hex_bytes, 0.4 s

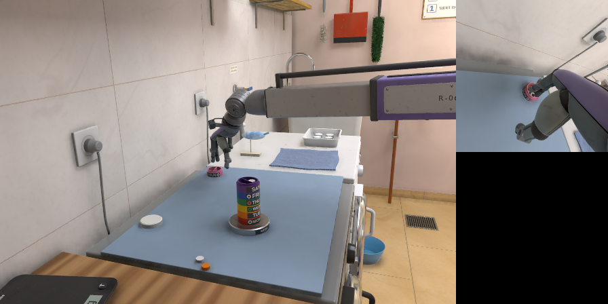R -39 371 1148, 0 100 -1, -48 1 88, 65, tips 15 7 122, 24 88 123, 6 88 123, -9 31 78, -18 32 70. Base. Camera 1307, -1 28 96, 100 4 0

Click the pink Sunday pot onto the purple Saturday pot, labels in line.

73FB4D9167FA8008944C6800800800800800800800800800800800800800800800800800800
